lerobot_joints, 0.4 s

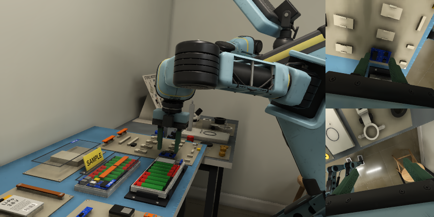R joints 133 -4 75 115 72 99 67, 305 -546 205, 0 0 -100, 0 -100 0, 110. L joints 134 56 -113 124 -91 76 -15, 425 251 35, 0 0 -100, -99 -14 0, 46. Torso joints 353. Base. Camera 80 1151 341, 38 -91 -18, -91 -40 9
{"right_j1.pos": 133.0, "right_j2.pos": -4.2, "right_j3.pos": 75.4, "right_j4.pos": 114.7, "right_j5.pos": 72.4, "right_j6.pos": 98.6, "right_j7.pos": 66.6, "right_grip.pos": 100, "left_j1.pos": 134.0, "left_j2.pos": 56.2, "left_j3.pos": -112.7, "left_j4.pos": 124.2, "left_j5.pos": -90.6, "left_j6.pos": 76.2, "left_j7.pos": -15.4, "left_grip.pos": 42, "t1.pos": 352.6, "forward.pos": 0.0, "left.pos": 0.0, "turn_left.pos": 0.0}

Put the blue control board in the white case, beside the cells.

{"right_j1.pos": 133.0, "right_j2.pos": -4.2, "right_j3.pos": 75.4, "right_j4.pos": 114.7, "right_j5.pos": 72.4, "right_j6.pos": 98.6, "right_j7.pos": 66.6, "right_grip.pos": 100, "left_j1.pos": 132.5, "left_j2.pos": 55.9, "left_j3.pos": -113.2, "left_j4.pos": 123.9, "left_j5.pos": -92.2, "left_j6.pos": 75.1, "left_j7.pos": -15.1, "left_grip.pos": 42, "t1.pos": 352.6, "forward.pos": 0.1, "left.pos": 0.0, "turn_left.pos": 0.0}
